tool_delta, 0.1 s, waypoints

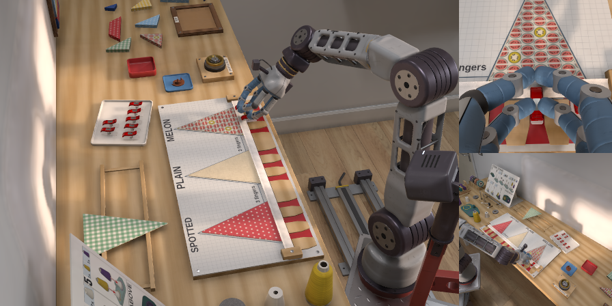R 53 1022 1350, -64 75 -14, -21 0 98, 0, tips 18 -7 146, 18 6 146, -18 10 147, -18 -8 147. Base. Camera 1074, 0 66 75, 100 -1 0

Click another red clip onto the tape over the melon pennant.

R500500500500501500500t500499500i500500500m500496498r500504499 B500500500
